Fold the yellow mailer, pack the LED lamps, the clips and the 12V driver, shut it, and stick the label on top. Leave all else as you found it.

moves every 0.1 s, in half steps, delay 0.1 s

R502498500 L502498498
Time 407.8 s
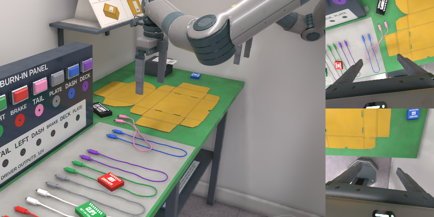C524 R596615647500600500549500587128e674577664 L498615544500600500549500587128e535552467

L498490478489500505500
L492478447472500513500
L485468420460500520500
L482462409453498521500e473458503
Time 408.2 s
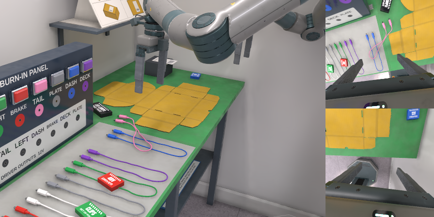C524 R596615647500600500549500587128e674577664 L497613538496599490549511586128e534551466

L482460405451498523500e466442502
L482458405449498522500e461432504
L488466424460500518500e469444505
L495478457477500509500
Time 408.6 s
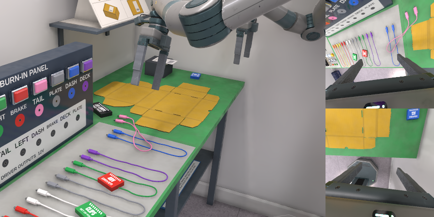C524 R596615647500600500549500587128e674577664 L494606520481589459544545578128e528540465

R502498498 L500490484
hold
hold
hold
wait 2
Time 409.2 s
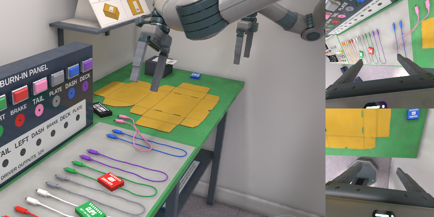C524 R596615647500600500549500587128e674577664 L494605518481587455544548576128e527538466

L504498498
hold
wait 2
L502498500 B501501500
B504508497
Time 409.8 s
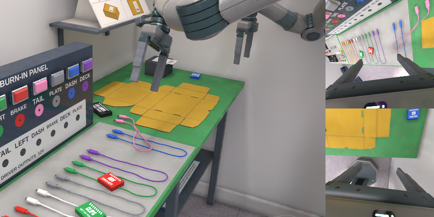C524 R596615647500600500549500587128e674577664 L494605518481587456544548576128e527538465

B509520493
B515534489
B520545486
B523552484
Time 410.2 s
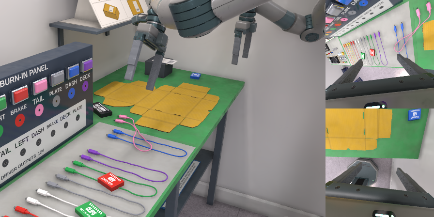C524 R593615644500600499551501586128e670577659 L488604518479587456545549575128e519538463

B525555483
B525554483
B522549484
B518540486
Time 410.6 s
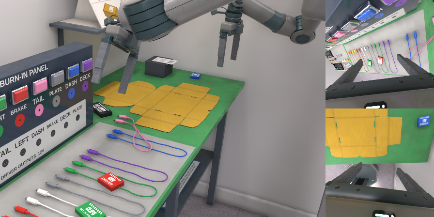C524 R574615630501600500556500583128e652577641 L462605510478588457549548573128e489538455

B514530490
B508517495
hold
hold
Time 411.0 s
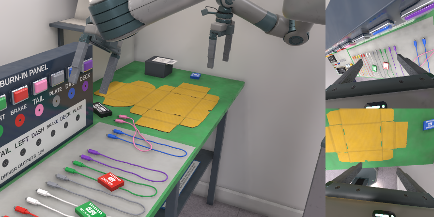C524 R567615625501600500558499582128e647577635 L452605508477588458551548571128e480538453

hold
hold
hold
hold
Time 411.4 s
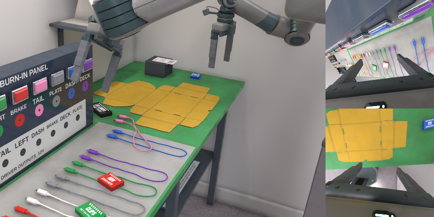C524 R569615626500600500558500582128e647577636 L454604509476587458551549571128e481538453

hold
hold
hold
hold
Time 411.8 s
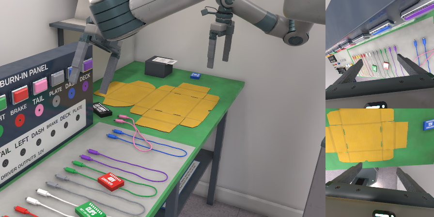C524 R567615626500600500558500582128e647577635 L452605508476587458551548571128e481538452

hold
hold
R479514524500496500460e488472533 L518516538508498497460e493492529
R458528548500494500460e477446560 L538534577515494494460e486488555
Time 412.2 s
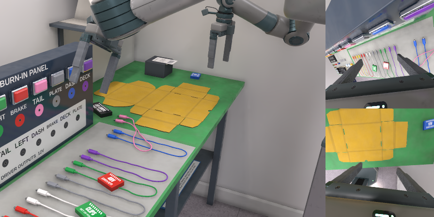C524 R568615626500600500558500582128e647577635 L453605508476587458551548571128e481538453

R444538570500492500460e465430575 L549544606519492492460e492500574
R441542576500492502460e460448552 L552548614519490490460e504520575
R439542576500492502460e455468527 L552548612521490490460e512534572
R440540572500492502460 L554548609521492490460
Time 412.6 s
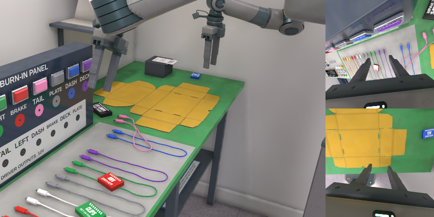C524 R559621636501600500554499584048e642567646 L459612524482592465550539578053e479538463

R440538570500492502467 L552546608523492491460
R440540570502490502500 L552546610523492491485
R438542570502490502500 L552548610523492493500
R438542572502490502500 L552548612521492492500
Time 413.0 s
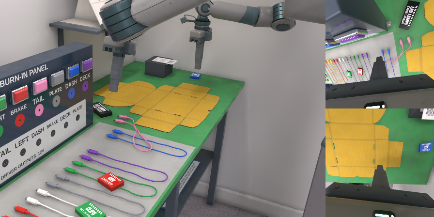C524 R548629649501600499550500587000e633565647 L468621544489597477547525585000e483545475

R438540572502492502500 L550546610521492492500
R440540572502492502500e415490484 L550546610521492490500
R438542570502492502500e408488480 L549552606523492493500
R440546566502492502500 L546564596521492492500
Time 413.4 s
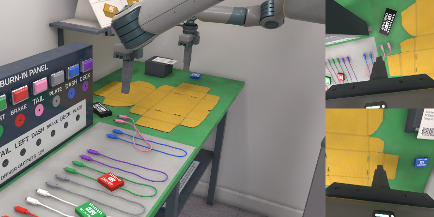C524 R535638664500600499544501590000e616562645 L478631567496599490543510590000e490554491

R445556558502492500500 L534584574517494494500
R454566547504492500500 L522598551510496497500
R471574529 L513604526506498499500
R487576511 L505596509
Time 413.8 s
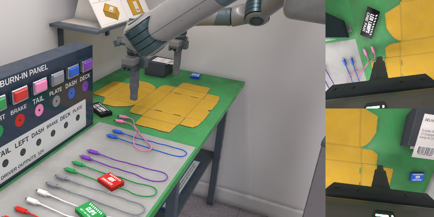C524 R526647673501600499541501591000e603559641 L483644580500600499540501592000e497560498

R498564500 L502576498
R501544494 L502554498
R501522494 L502530498
hold
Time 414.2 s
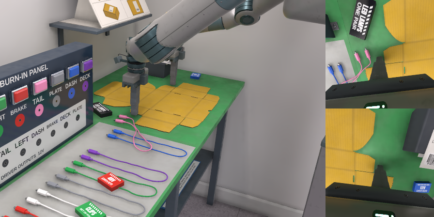C524 R524660675500600500540500592000e592558635 L484660581500600500539500592000e503565503

hold
hold
R499504492 L502504502
R497502488 L503504506
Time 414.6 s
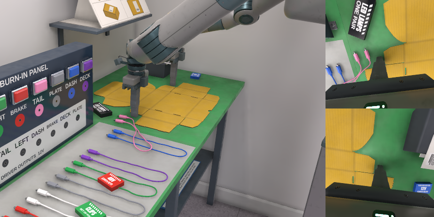C524 R524660675500600501540499592000e591558634 L484660581500600500539500592000e504565503

R494502481 L506504515
R493504477 L510504519
R494504479 L510504521
R498500486 L507502513
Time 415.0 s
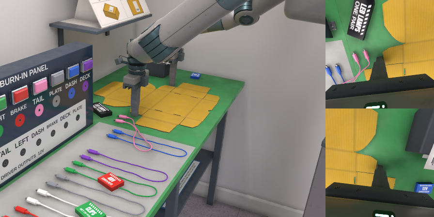C524 R523660673501600501540499592000e591559634 L484660582500600499539501592000e504565505

R499488488 L507488511
R499472490 L507472509
R498454486 L509456513
R494444479 L510444515
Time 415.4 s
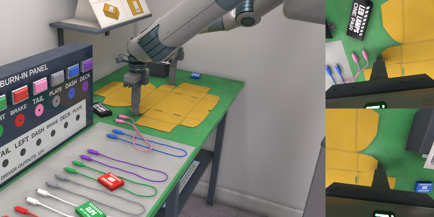C524 R523658673501600501540498592000e594560635 L485658584500600499539501592000e504565505

R493444471 L514442522
R489452469 L514450522
R500486496 L502482498
R513522524 L489518471
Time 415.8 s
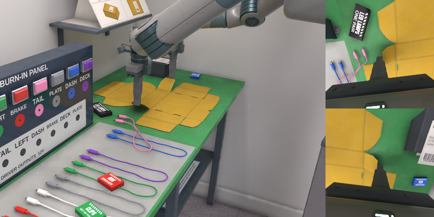C524 R522649670500600501540499592000e599560638 L486649587500600499540501592000e502562505

R517548530 L486548464e500510482
R510550517 L491552477
R502532496 L502534498
R496506483500500502500 L509508511
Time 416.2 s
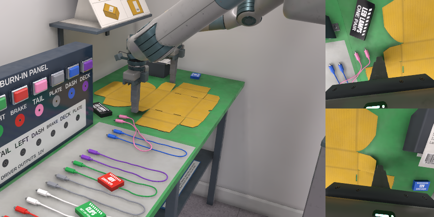C524 R524657674500600500540500592000e596559636 L484657582500600500539500592000e502564502

R493476475496500504500 L514478522506500499500
R491458469489500505500 L515458528510500497500
R485448456483500506500 L520448540517500494500
R476450441479500508500 L526448553521500490500
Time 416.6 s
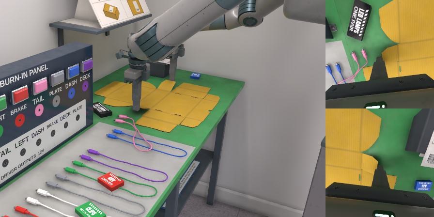C524 R522651670498600496540505592000e598560637 L486652586501600504539496592000e502563502

R470460426477500509500e502500500 L533458568523500489500
R467476420477500509500 L537472579523500489500
R470486428479500510500 L532486572521500490500
R473496433479500510500 L531496564521500492500
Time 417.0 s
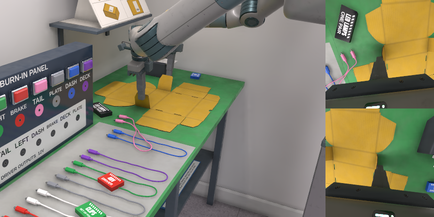C524 R517646658493598483539519590000e599561637 L491646599508598517539481590000e503563505

R477510437481500510500 L528512553521500492500
R478522443483500508500 L527522549519500494500
R479534449485500506500 L519534542517500494500
R483540458487500505500 L518542538513500495500
